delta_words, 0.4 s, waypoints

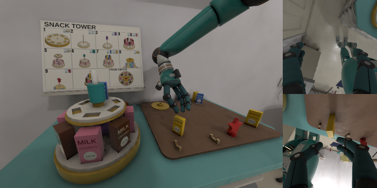R 139 149 303, 24 77 -59, 82 17 55, 35, tips 0 -27 146, 12 25 147, -12 26 147. L -384 -57 -111, 0 100 0, 82 0 57, 126, tips 0 75 145, 12 -74 147, -12 -74 147. Base. Head -35 18. Camera 265, 0 31 95, 100 0 0

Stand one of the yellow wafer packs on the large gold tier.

R left 1 down 36 near 5 tipaway 0 close 7t500505499i500495499m500495499 L right 0 B500500500 E501500
